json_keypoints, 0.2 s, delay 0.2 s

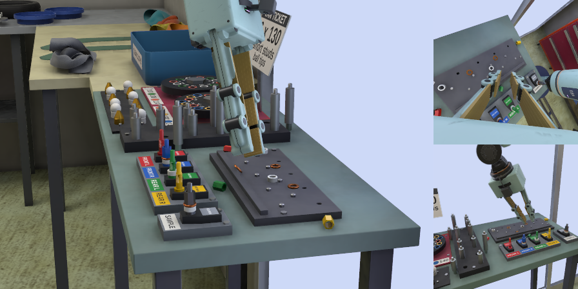R 633 -504 884, -48 -6 -87, -70 63 34, 30. Camera -410 -229 1208, 93 -20 -29, -21 -98 0
{"arm": {"points": [690.4, -497.1, 989.0, 649.9, -520.0, 875.6, 615.3, -488.7, 892.5]}}

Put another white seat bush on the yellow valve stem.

{"arm": {"points": [643.8, -543.2, 981.5, 653.2, -556.7, 860.1, 615.3, -524.8, 863.8]}}
